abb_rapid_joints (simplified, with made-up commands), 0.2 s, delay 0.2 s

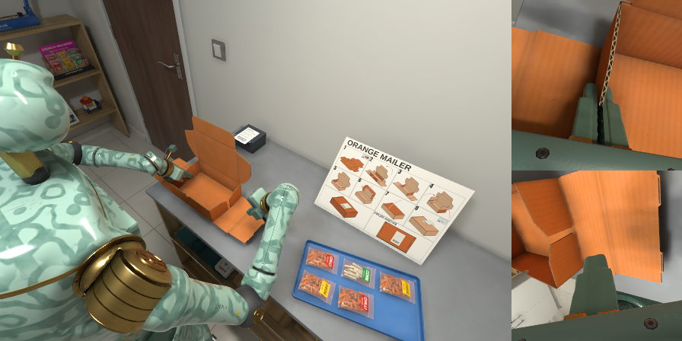R joints 32 23 -11 103 116 -135 83, 462 -171 939, 1 58 -81, 0 -81 -58, 0. L joints 37 48 -62 117 36 -79 91, 487 204 851, 65 -7 -76, -1 -100 8, 3. Torso joints 345. Base. Camera 62 -488 1657, 56 43 -71, 62 -78 2
T_ROB_R: MoveAbsJ [32.1,22.9,-11.2,103.4,115.6,-134.8,83.2], v10, fine, tool0;
T_ROB_R: g_MoveTo 0.0;
T_ROB_L: MoveAbsJ [37.0,47.8,-61.6,117.3,35.8,-78.6,91.2], v10, fine, tool0;
T_ROB_L: g_MoveTo 2.5;
Set_torso [345.0];
Set_base [0.0,0.0,0.0];

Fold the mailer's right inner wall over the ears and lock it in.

T_ROB_R: MoveAbsJ [26.3,20.6,4.3,87.2,116.3,-135.0,60.2], v400, fine, tool0;
T_ROB_L: MoveAbsJ [36.8,47.9,-61.6,117.0,35.5,-77.5,91.1], v10, fine, tool0;
T_ROB_L: g_MoveTo 0.0;
Set_base [0.1,-0.1,0.0];
